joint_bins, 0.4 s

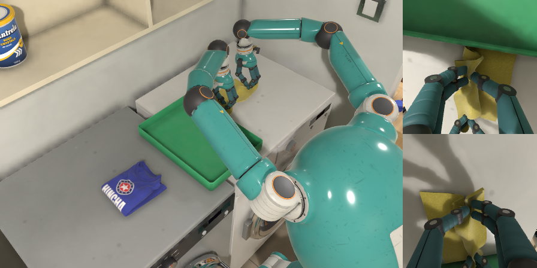R joints 134 56 -99 71 117 -94 -150, 585 -185 40, -18 -5 -98, -97 -18 18, 1, tips 0 -9 143, 12 10 145, -12 9 145. L joints 139 33 -98 65 -55 83 66, 556 -38 40, -12 -9 -99, 98 17 -14, 2, tips 0 10 143, 12 -10 145, -12 -9 145. Torso joints 336. Base. Camera -213 726 1003, 53 -44 -72, -65 -76 -1

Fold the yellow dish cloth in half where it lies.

137 139 124 149 128 136 137 0 128 128 128 128 128 128 128 128 128 135 132 127 142 126 126 138 0 128 128 128 128 128 128 128 128 128 128 128 128 128
